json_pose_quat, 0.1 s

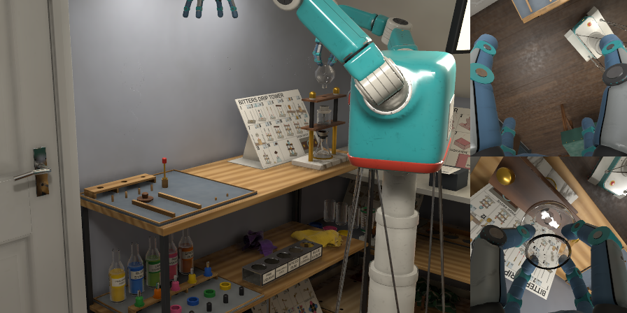R 384 -606 1270, 1 1 -100, 34 94 1, 42, tips 0 -28 123, 28 0 123, 0 27 123, -28 0 123. L 502 237 1468, 0 0 -100, 1 -100 0, 126, tips 0 73 123, 73 0 123, 0 -73 123, -73 0 123. Base. Camera -211 1822 1493, 36 -90 -24, -93 -37 0
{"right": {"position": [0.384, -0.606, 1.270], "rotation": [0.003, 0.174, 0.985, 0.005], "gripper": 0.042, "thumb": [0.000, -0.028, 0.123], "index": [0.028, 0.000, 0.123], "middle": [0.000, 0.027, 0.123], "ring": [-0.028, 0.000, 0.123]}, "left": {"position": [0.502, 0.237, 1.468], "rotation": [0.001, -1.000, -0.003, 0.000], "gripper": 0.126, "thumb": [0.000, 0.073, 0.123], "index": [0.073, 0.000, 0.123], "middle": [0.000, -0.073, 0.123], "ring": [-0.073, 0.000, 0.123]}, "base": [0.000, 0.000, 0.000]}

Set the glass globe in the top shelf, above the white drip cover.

{"right": {"position": [0.384, -0.611, 1.251], "rotation": [0.005, 0.164, 0.986, 0.001], "gripper": 0.027, "thumb": [0.000, -0.017, 0.118], "index": [0.012, -0.002, 0.117], "middle": [0.000, 0.011, 0.116], "ring": [-0.012, -0.002, 0.117]}, "left": {"position": [0.506, 0.239, 1.467], "rotation": [0.000, -1.000, -0.003, 0.000]}, "base": [0.000, 0.000, -0.002]}
